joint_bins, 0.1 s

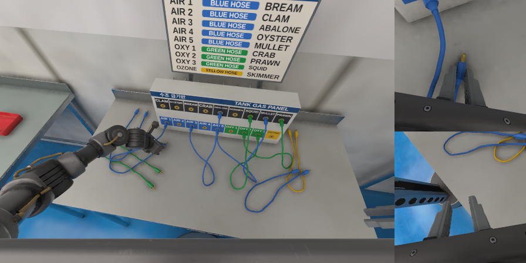R joints 29 107 -78 119 -29 24 55, 220 -491 234, 10 53 -84, 75 -60 -29, 30. L joints 37 27 -57 71 -40 -30 49, 586 176 18, 38 -31 -87, -69 -72 -4, 15. Torso joints 922. Base. Head 0 54. Camera 123 0 788, 58 0 -81, 0 -100 0

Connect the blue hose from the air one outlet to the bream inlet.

128 129 128 129 129 127 128 69 124 137 131 144 124 124 134 1 128 128 128 128 128 128
